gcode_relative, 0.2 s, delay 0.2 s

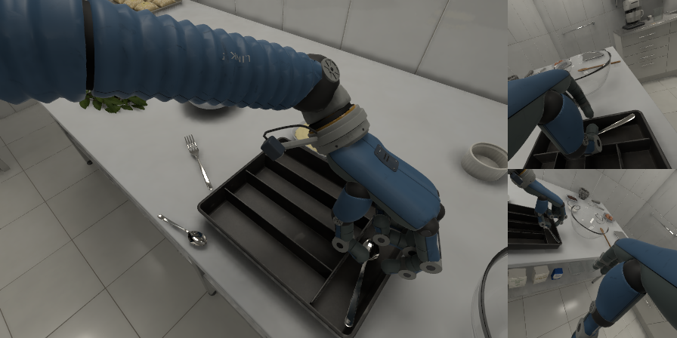R 598 42 238, 0 0 -100, 100 0 0, 154, tips 26 -17 196, 37 167 199, 7 168 200, -22 168 194. L 938 323 67, 0 -31 -95, -84 52 -17, 5, tips 29 -52 177, 32 -97 179, 11 -68 112, -18 -65 101. Camera 743 155 521, 0 65 -76, 100 -4 -3

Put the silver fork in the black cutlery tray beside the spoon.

T2 G91 G1 X-11.2 Y9.7 Z25.9 A0.6 B-0.1 C2.3 S9.2
T2 M100 (middle) -0.5 -0.8 1.4
T2 M100 (ring) 0.0 0.4 1.0
